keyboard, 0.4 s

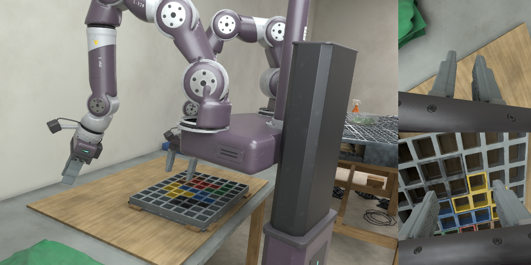R -41 356 998, -15 99 -2, -86 -12 49, 74. L -326 312 784, -42 91 4, -37 -22 90, 25. Base. Camera 496, 2 21 98, 100 -8 0

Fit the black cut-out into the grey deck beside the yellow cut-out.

R> a19 r35 w56 i3 j13 z20
